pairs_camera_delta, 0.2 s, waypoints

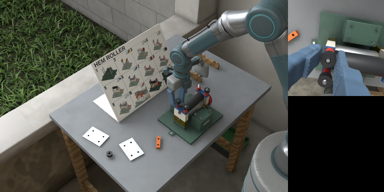R 153 15 1427, 3 69 72, 80 -45 40, 25. Base. Camera 1189, -3 -70 -72

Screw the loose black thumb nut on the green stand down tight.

position x=+1 y=+2 z=-1 rotation rx=-0.1 ry=+4.2 rz=+4.8 grip=-25 | base forward=-1 left=-1 turn_left=+0.0
